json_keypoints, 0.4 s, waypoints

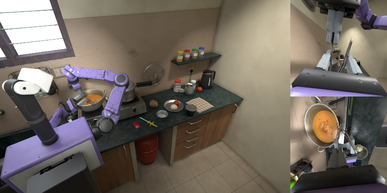R 493 -204 442, 34 -5 -94, -94 -5 -34, 4. L 489 -225 392, -10 -91 39, -92 -6 -38, 49. Base. Camera -543 -139 974, 71 -45 -55, -56 -83 -5
{"right": {"points": [451.6, -197.7, 554.0, 504.3, -203.6, 445.7, 481.4, -205.0, 437.4]}, "left": {"points": [500.8, -114.9, 344.3, 457.0, -226.6, 378.6, 520.6, -222.4, 404.5]}, "base": [0.0, 0.0, 0.000]}

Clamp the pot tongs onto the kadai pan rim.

{"right": {"points": [450.9, -197.7, 553.9, 512.0, -203.7, 448.6, 472.2, -205.6, 434.1]}, "left": {"points": [501.4, -115.1, 344.3, 461.7, -226.5, 380.3, 516.3, -223.0, 402.6]}}
